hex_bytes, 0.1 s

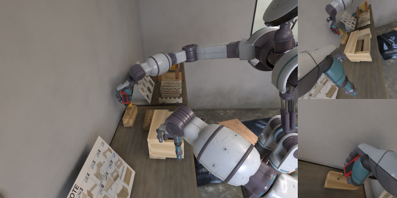R -235 672 1186, -2 100 1, -92 -2 39, 34, tips 3 29 150, 31 78 153, 7 89 155. L 41 622 648, 0 100 0, 43 0 -90, 115, tips 21 10 153, 30 -125 154, 6 -125 155. Base. Camera 1704, -5 49 87, 100 9 0

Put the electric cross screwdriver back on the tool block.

80080180E800800800D7380F7F580A80080080080080080080080080080080080008F800800800800800800800800800800800800
